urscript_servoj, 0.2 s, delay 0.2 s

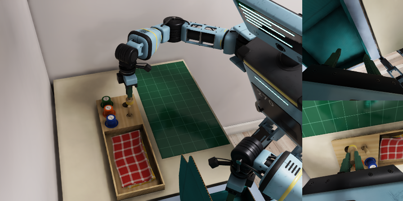R joints 113 59 -78 87 87 -96 36, 550 -400 120, 0 1 -100, 14 99 1, 13. L joints 119 47 -85 117 92 -94 -164, 451 196 131, 1 -1 -100, -81 -59 0, 69. Torso joints 382. Base. Camera 946 557 1066, -34 -64 -69, -89 46 1
servoj([1.9649, 1.0220, -1.3655, 1.5265, 1.5164, -1.6779, 0.6351]) # right
rq_move(225) # right
servoj([2.0689, 0.8209, -1.4818, 2.0449, 1.5990, -1.6394, -2.8620]) # left
rq_move(94) # left
set_torso([0.382])
set_base([0.000, 0.000, 0.0000])

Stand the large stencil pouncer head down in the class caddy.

servoj([1.9358, 1.0206, -1.3662, 1.4477, 1.4911, -1.6395, 0.5569]) # right
rq_move(254) # right
set_base([0.000, 0.000, 0.0002])
